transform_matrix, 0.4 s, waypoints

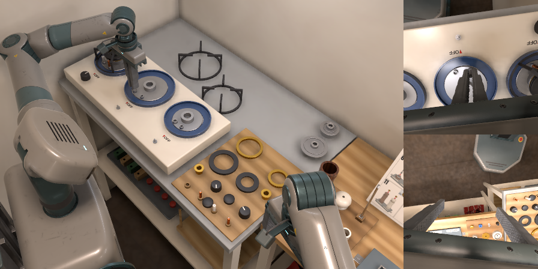R 432 -261 274, 0 0 -100, 0 100 0, 128. L 382 573 100, 0 0 -100, -30 95 0, 8. Base. Camera 108 -522 1135, 28 58 -77, 90 -44 0
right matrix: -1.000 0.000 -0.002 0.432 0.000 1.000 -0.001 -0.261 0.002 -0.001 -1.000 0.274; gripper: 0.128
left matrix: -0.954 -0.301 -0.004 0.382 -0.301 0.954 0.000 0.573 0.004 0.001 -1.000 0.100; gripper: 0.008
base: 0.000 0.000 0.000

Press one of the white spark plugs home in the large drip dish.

right matrix: -1.000 0.000 -0.003 0.431 0.000 1.000 0.000 -0.261 0.003 0.000 -1.000 0.274
left matrix: -0.868 -0.496 -0.005 0.382 -0.496 0.868 -0.001 0.572 0.005 0.002 -1.000 0.092; gripper: 0.000
